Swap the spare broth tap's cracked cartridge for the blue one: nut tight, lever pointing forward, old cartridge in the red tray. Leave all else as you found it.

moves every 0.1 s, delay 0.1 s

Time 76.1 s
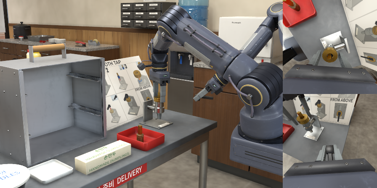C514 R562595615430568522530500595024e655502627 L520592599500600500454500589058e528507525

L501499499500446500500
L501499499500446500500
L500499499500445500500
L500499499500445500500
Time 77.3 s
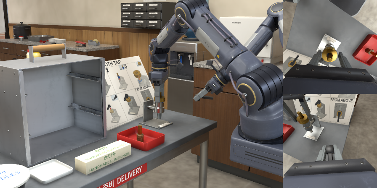C514 R562595615430568522530500595024e655502626 L520592599500600500478500402058e542498532

L501499499500445500500
L501499499500446500500
L500499499500446500500
L500499499500446500500e510499507
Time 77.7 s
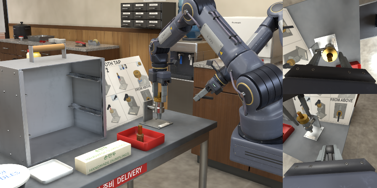C514 R562595615430568522530500595024e655502627 L520592599500600500557500418058e549497535

L500500499500450501460
L500500498500470501460
L501499499500493500460
L500499499500504500500
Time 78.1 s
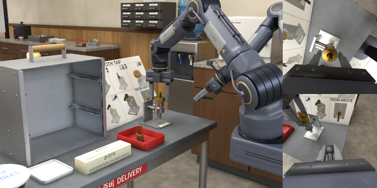C514 R562595615430568522530500595024e655502627 L520592599500600500592500461050e553496538

L500499499500510500490
L500499499500527500490
L500499499500544500490
L500499499500552499500
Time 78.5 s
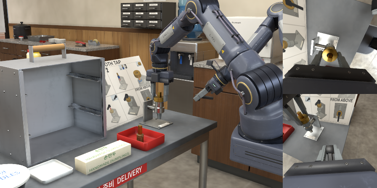C514 R562595615430568522530500595024e655502627 L520592599500600500577500436049e552496537

L500499499500553499500
L500499499500554500500
L500499499500554500500
L500499498500554499500
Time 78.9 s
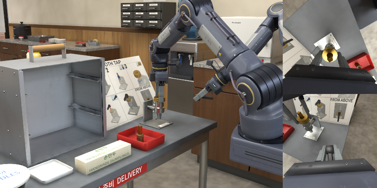C514 R562595615430568522530500595024e655502627 L520592599500600500507500400049e546497534

L500499498500553499500
L500499498500553500500
L500499498500553500500e485507493
L500499498500555500500
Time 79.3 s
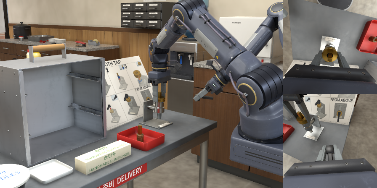C514 R562595615430568522530500595024e655502627 L520592599500600500433500426049e540499531

L500499498500553500500
L500499498500552500500
L500499498500554500500
L500499498500554500500
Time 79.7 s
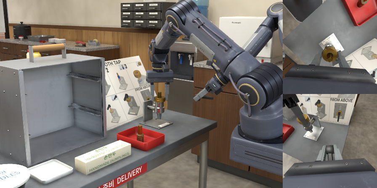C514 R562595615430568522530500595023e655502627 L520593599500600500400500496049e535502529

L500499498500554500500
L500499498500554500500
L500499498500554500500
L499499498500554500500e488512495
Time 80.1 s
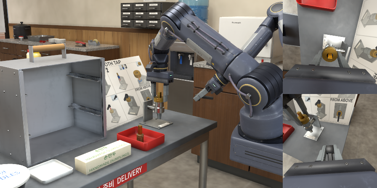C514 R562595615430568522530500595023e655502627 L520593599500600500429500570049e531505527

L499499498500553500500
L499499498500553500500
L499499498500555500500
L499499498500553500500
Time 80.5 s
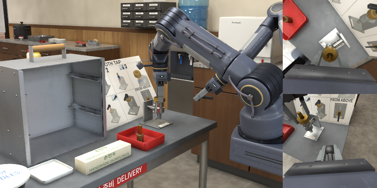C514 R562595615430568522530500595023e655502627 L520593599500600500501500600049e526509525

L499499498500550500510
L499499498500529500509
hold
hold
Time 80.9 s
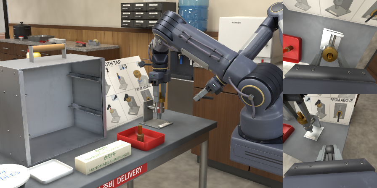C514 R562595615430568522530500595023e655502627 L520593599500600500555500584053e524512524

L501499499500499500500
hold
hold
hold
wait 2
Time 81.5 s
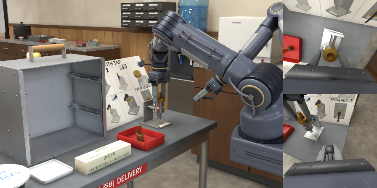C514 R562595615430568522530500595023e655502627 L520593599500600500554500584058e524512524

L501500499500477500500
L501500499500454500500
L500499499500446500500e506494503
L500499499500445500500
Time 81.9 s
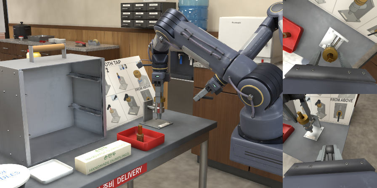C514 R562595615430568522530500595023e655502627 L520593599500600500513500599058e525510524

L500499499500446500500
L501499500500445500500
L501499499500446500500
L500499499500446500500
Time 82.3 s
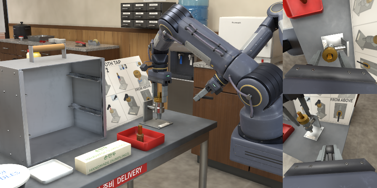C514 R562595615430568522530500595023e655502627 L520593599500600500437500578058e529507526

L500499499500446500500
L500499499500446500500e508495505
L500499499500445500500
L500499499500446500500
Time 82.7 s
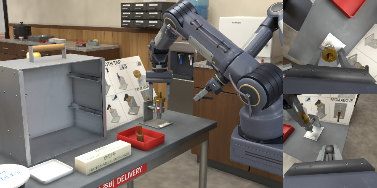C514 R562595615430568522530500595023e655502627 L520593599500600500400500507058e533503528

L501499499500446500500
L501499499500445500500
L500499499500445500500
L500499499500447500500
